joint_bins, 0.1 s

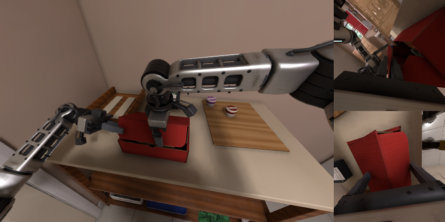R joints 104 2 -97 94 -88 83 2, 398 77 142, 21 0 -98, -98 -1 -21, 110. L joints 8 46 3 100 -52 91 -42, 363 219 146, -7 -98 -16, 87 1 -49, 12. Torso joints 413. Base. Head 10 38. Camera 125 15 439, 78 14 -61, 17 -98 0

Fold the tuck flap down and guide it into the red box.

128 128 128 128 128 128 128 255 128 128 128 128 128 128 128 30 128 128 128 128 128 128
